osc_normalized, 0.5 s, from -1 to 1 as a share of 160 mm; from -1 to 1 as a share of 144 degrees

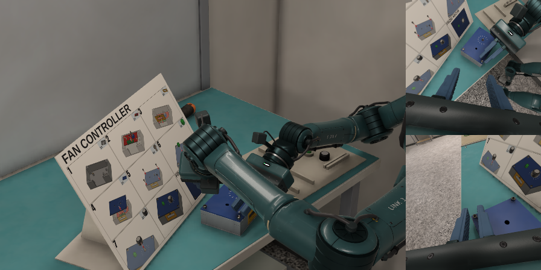R 455 163 917, 28 83 -47, 95 -33 0, 16. L 463 276 1047, 20 -60 -77, -95 -32 0, 50. Base. Camera -11 1272 1783, 39 -78 -49, -90 -44 -2

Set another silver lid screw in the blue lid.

[0.048, -0.047, 0.686, 0.034, 0.027, -0.097, 0.71, 0.000, 0.000, 0.000, 0.000, 0.000, 0.000, 0.09, 0.000, 0.000, 0.000]
